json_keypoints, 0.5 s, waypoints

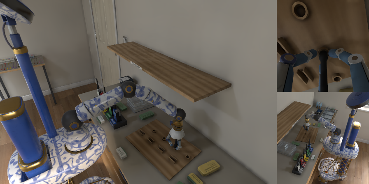R 595 -244 40, 0 0 -100, 67 -74 0, 30, tips 0 -23 146, 20 11 147, -20 12 147. Base. Camera -4 -787 915, 44 73 -51, 85 -53 -2
{"arm": {"points": [594.8, -244.0, 159.7, 578.3, -225.8, 39.6, 612.0, -263.2, 39.8], "thumb": [0.0, -23.2, 146.4], "index": [20.2, 11.4, 146.7], "middle": [-19.9, 11.8, 146.8]}, "base": [0.0, 0.0, 0.000]}

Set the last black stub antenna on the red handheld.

{"arm": {"points": [595.2, -243.9, 159.3, 583.6, -231.4, 39.2, 607.1, -257.4, 39.4], "thumb": [0.0, -15.3, 146.4], "index": [12.4, 7.3, 146.8], "middle": [-12.1, 7.1, 146.9]}, "base": [-0.1, -0.1, 0.000]}
